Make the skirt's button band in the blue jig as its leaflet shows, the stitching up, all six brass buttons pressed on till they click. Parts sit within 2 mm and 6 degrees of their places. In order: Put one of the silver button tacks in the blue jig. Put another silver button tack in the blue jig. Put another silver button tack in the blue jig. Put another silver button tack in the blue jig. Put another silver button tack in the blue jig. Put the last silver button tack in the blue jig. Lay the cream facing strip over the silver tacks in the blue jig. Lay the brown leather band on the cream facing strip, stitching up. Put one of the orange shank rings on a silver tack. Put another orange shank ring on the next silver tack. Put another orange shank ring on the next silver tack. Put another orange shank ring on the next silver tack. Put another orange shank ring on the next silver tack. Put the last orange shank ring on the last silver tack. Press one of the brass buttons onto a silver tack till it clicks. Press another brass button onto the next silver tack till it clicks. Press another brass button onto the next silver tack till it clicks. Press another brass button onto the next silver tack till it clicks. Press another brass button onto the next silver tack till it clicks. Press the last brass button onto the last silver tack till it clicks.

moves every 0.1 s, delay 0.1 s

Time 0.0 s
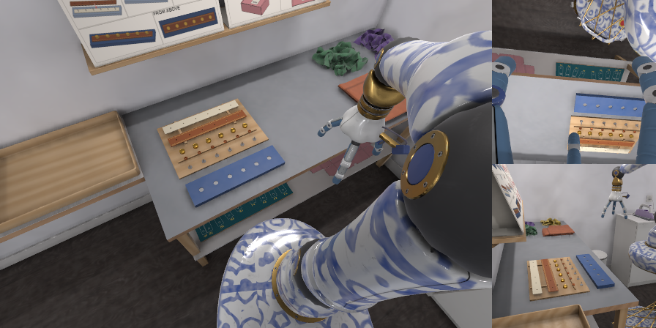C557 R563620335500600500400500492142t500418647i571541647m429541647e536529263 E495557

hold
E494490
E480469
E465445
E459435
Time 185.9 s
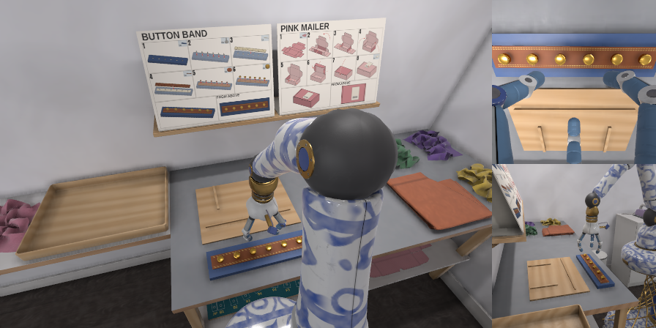C541 R512658355500600500404500527080t500452647i541524647m459524647e526540298 E485541

hold
hold
hold
hold
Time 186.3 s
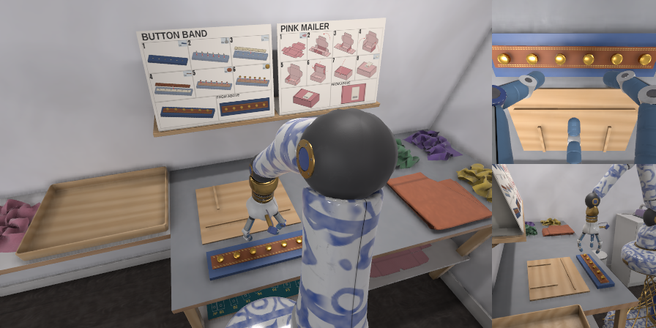C541 R512658355500600500404500527080t500452647i541524647m459524647e526540298 E485541

hold
hold
hold
hold
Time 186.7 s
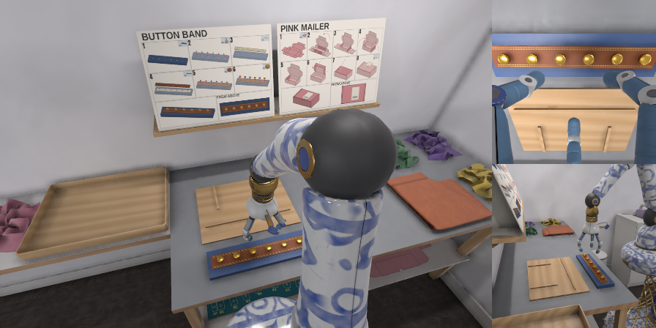C541 R512658355500600500404500527080t500452647i541524647m459524647e526540298 E485541

done
